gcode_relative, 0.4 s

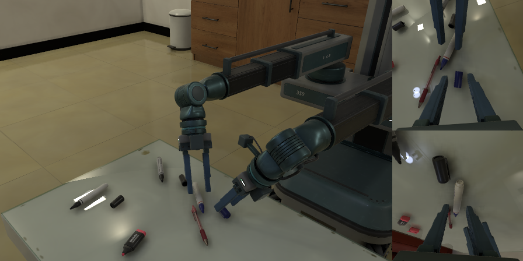R 783 -127 482, 31 43 -85, -81 59 0, 34. L 783 -35 485, 6 -55 -84, -98 13 -15, 39. Camera 1318 381 1049, -63 -61 -48, -70 72 0

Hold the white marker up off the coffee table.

T1 G91 G1 X0.3 Y-0.1 Z-14.5 A-6.4 B4.3 C-0.1 S34.1
T2 G91 G1 X2.7 Y-0.5 Z-16.1 A8.1 B0.9 C0.2 S38.9
